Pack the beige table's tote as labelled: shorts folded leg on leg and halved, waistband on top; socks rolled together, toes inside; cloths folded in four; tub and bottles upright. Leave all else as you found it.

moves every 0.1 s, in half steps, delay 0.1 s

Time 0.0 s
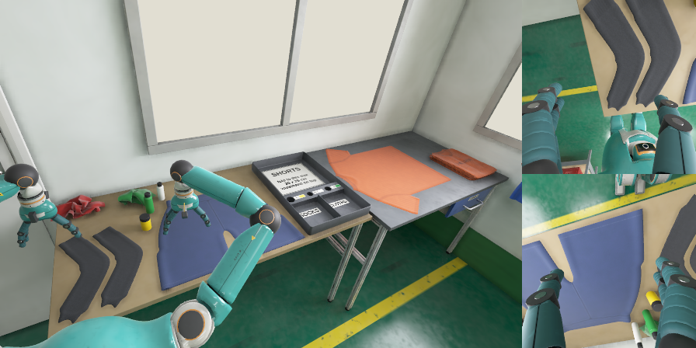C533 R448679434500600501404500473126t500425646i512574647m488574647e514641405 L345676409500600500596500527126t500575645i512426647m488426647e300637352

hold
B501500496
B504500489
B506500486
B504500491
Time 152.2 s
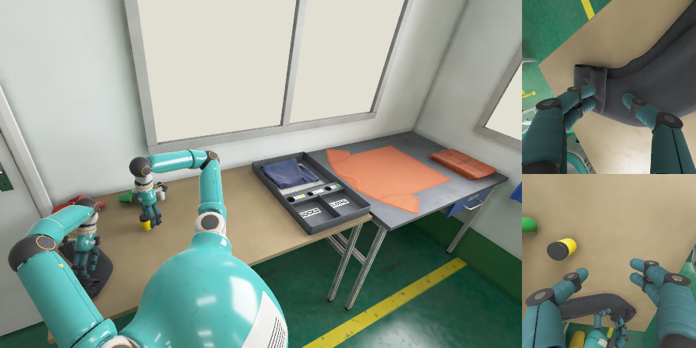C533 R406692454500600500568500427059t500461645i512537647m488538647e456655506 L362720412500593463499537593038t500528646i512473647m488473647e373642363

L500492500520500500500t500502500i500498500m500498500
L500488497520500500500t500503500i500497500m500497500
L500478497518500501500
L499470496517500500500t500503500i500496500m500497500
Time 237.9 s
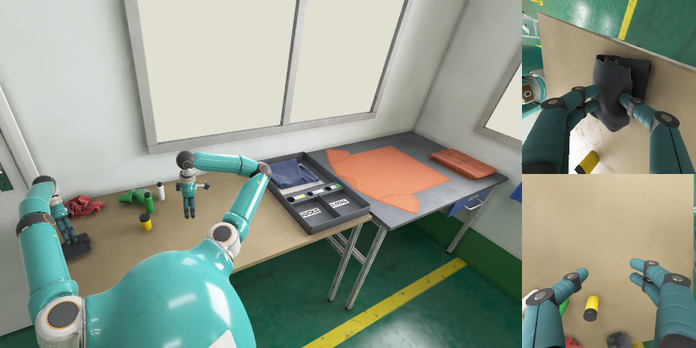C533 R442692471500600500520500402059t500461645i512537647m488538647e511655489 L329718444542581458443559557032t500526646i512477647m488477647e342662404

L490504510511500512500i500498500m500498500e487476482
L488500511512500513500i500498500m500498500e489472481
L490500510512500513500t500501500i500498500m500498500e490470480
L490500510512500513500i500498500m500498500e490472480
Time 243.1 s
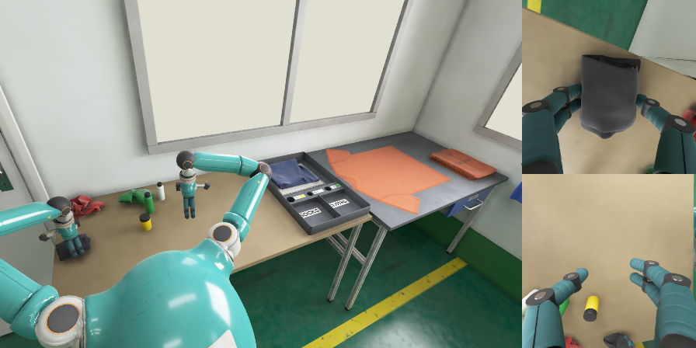C533 R442692471500600500520500402059t500461645i512537647m488538647e511654489 L332723441485598514431480569069t500542646i512456647m488456647e323642365

L500500500501500502500t500494500m500508500
L500500500504500502500i500505500m500505500
L500500500504500502500t500495500i500505500m500505500
L502502499502500503500t500496500i500505500m500505500
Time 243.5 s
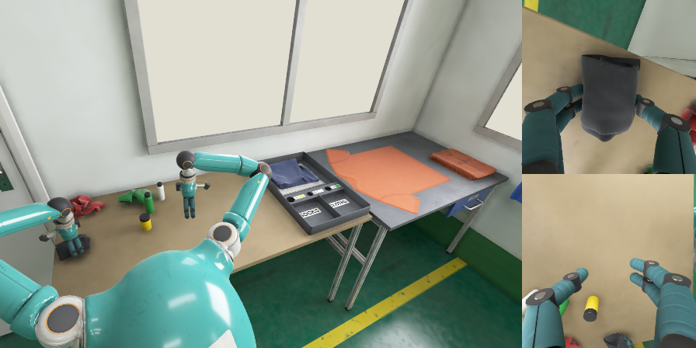C533 R442692471500600500520500402059t500461645i512537647m488538647e511654489 L332723441484598516431478569059t500537646i512461647m488461647e323642364

L500502500504500505500t500495500i500505500m500505500
L500500500t500495500i500505500m500505500
L500500500504500502500t500494500i500505500m500506500
L500500500504500502500i500505500
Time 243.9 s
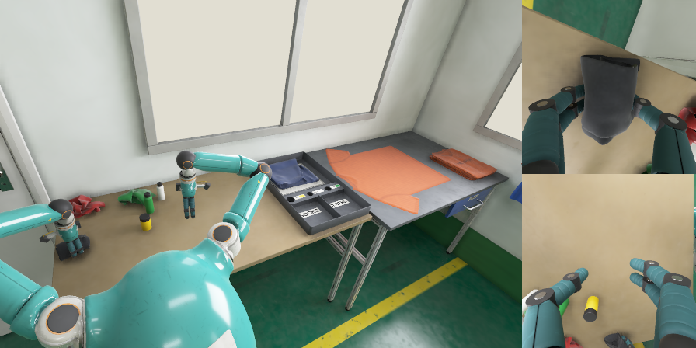C533 R442692471500600500520500402059t500461645i512537647m488538647e511654489 L332723441482597518432474568049t500532646i512466647m488466647e323642363

L500500497502500503500t500494500i500506500m500506500
L502500499502500503500i500506499m500506499
L500502500502500503500t500494499i500506499m500506499
L500502500502500503500i500506500m500506500
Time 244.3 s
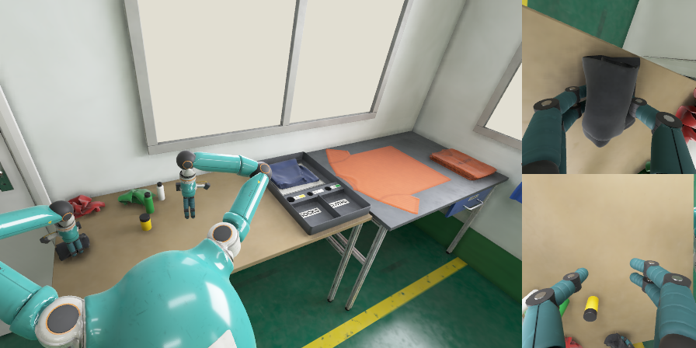C533 R442692471500600500520500402059t500461645i512537647m488538647e511654489 L332723441479596520432471568038t500527646i512472646m488472647e323642363

L500500500502500503500t500494499m500505500
L500500500504500502500t500496500i500505500m500505500
L500502500504500502500i500506500m500505500
Lt500497499i500503499m500503499
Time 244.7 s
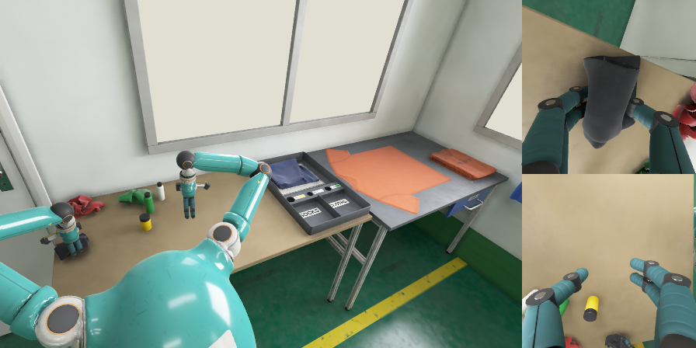C533 R442692471500600500520500402059t500461645i512537647m488538647e511654489 L332724441478595523433468567029t500523646i512477647m488477647e323642362

Lt500493498i500506499m500506499
L500500500t500492498
Li500505499m500505499
Li500504499
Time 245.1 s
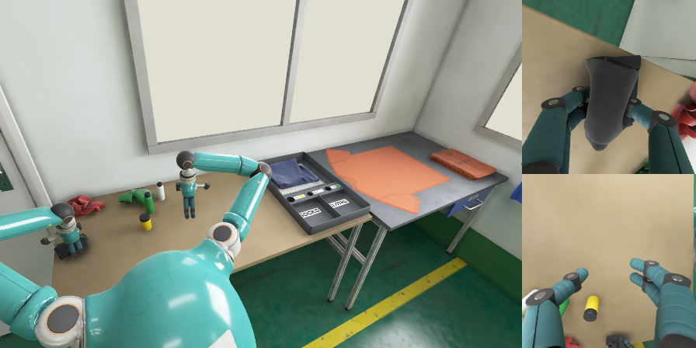C533 R442692471500600500520500402059t500461645i512537647m488538647e511654489 L332724441477595523433468567020t500519645i512481646m488481646e323642362

Lt500497499
Lt500499500i500501500m500501500
hold
Lt500500501
L500500500i500500501m500500501
L498494501497500500500
L497486502494500495500i500501500m500501500
L496478505491500491500
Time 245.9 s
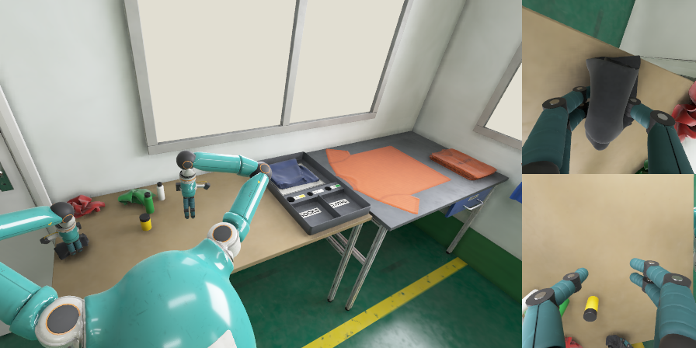C533 R442692471500600500520500402059t500461645i512537647m488538647e511654489 L332722441479596520432471568022t500519646i512480647m488480647e323641362

L496472505489500488500
L498466504488500487500
L497464502488500487500
L498460501486502488500
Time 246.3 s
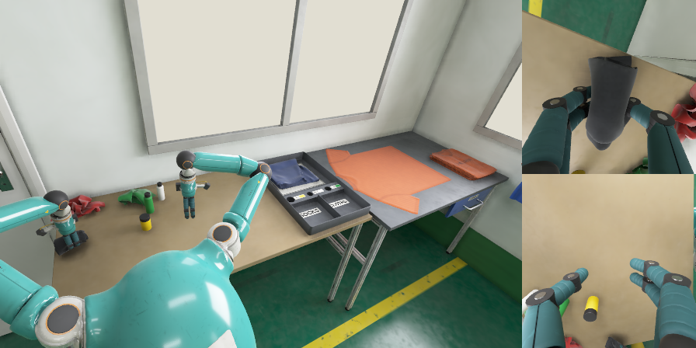C533 R442692471500600500520500402059t500461645i512537647m488538647e511654489 L331715442488599512430483570022t500519646i512480647m488481647e324641364

L504456502487504489500
L508452501489506488500
L510452500489506488500
L513454501489506491500
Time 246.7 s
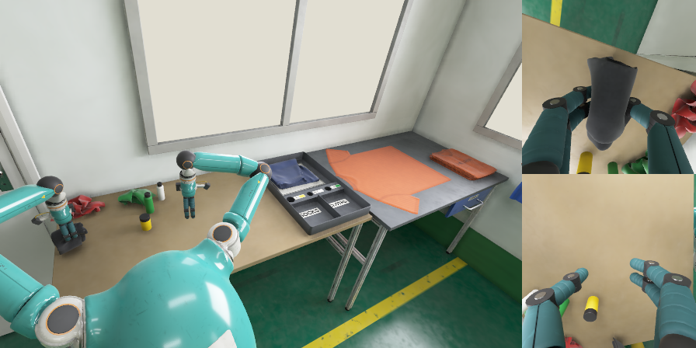C533 R442692471500600500520500402059t500461645i512537647m488538647e511654489 L333705442497600503432496574022t500519646i512480647m488481647e325639366

L516456501490506493500
L517456500491504491500
L516458498491504491500
L512468499494504495500
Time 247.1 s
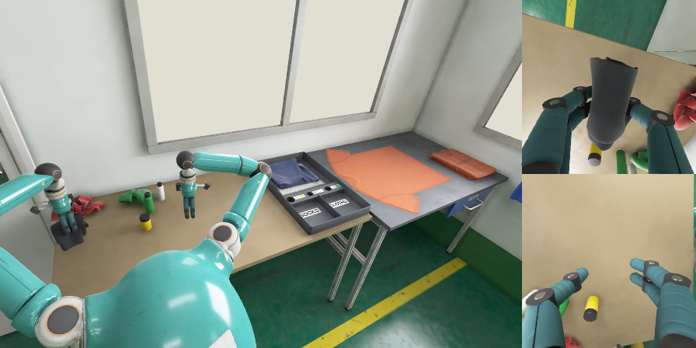C533 R442692471500600500520500402059t500461645i512537647m488538647e511654489 L337695441503600495435506576021t500519646i512480647m488481647e328637370

L507480500495502496500
hold
hold
L500500500
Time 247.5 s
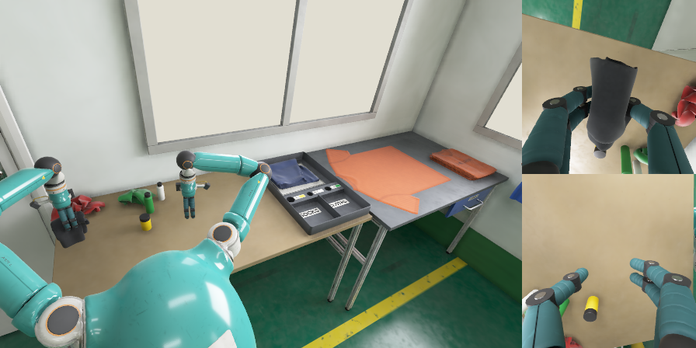C533 R442692471500600500520500402059t500461645i512537647m488538647e511654489 L338692441505600493436509577021t500519646i512480647m488481647e329636371

Le504494499
hold
hold
hold
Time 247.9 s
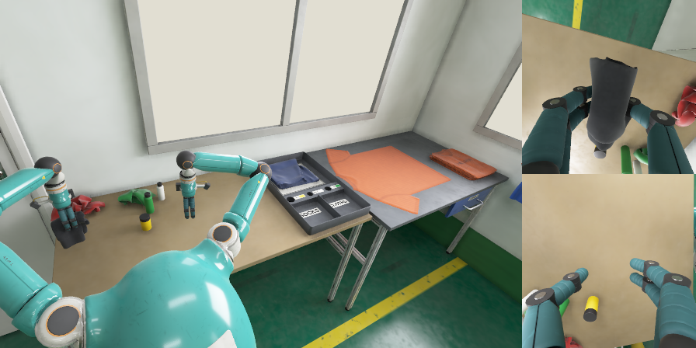C533 R442692471500600500520500402059t500461645i512537647m488538647e511655489 L338692441505600493436509577021t500519646i512480647m488481647e329636371

hold
hold
hold
hold
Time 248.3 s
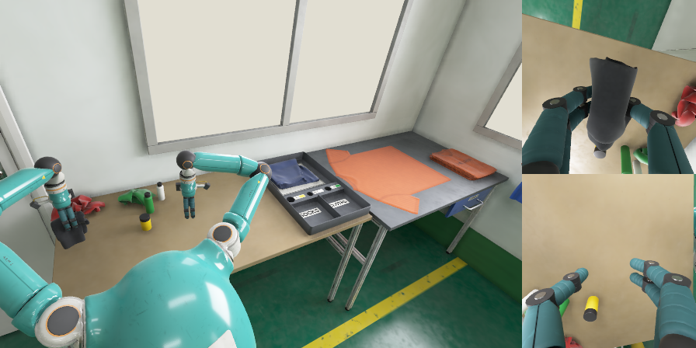C533 R442692471500600500520500402059t500461645i512537647m488538647e511655489 L338692441505600493436509577021t500519646i512480647m488481647e329636371

hold
hold
hold
hold
